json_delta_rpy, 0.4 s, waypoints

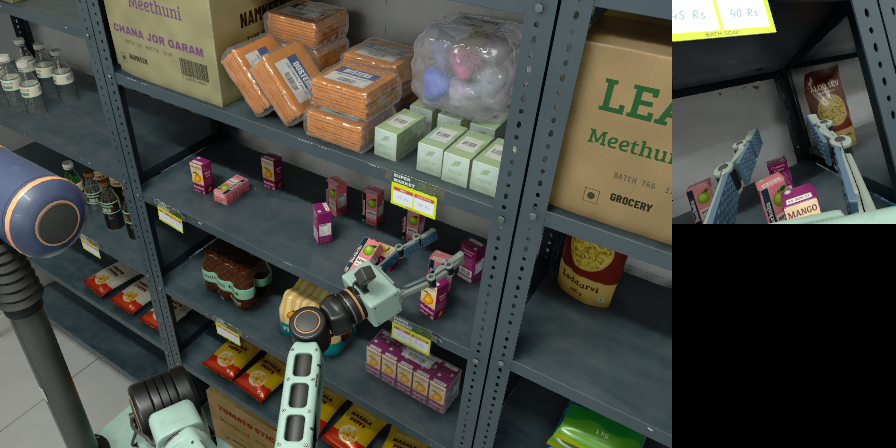R 465 -301 1299, 90 -38 23, -39 -92 -2, 66. Base. Camera -366 -681 2021, 65 48 -59, 59 -81 -1

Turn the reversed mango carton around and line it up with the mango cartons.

{"arm": {"position": {"x": 43.7, "y": -4.8, "z": -7.6}, "rotation": {"roll": 4.6, "pitch": 9.8, "yaw": -22.7}}, "base": {"forward": 0.0, "left": 0.1, "turn_left": 0.0}}
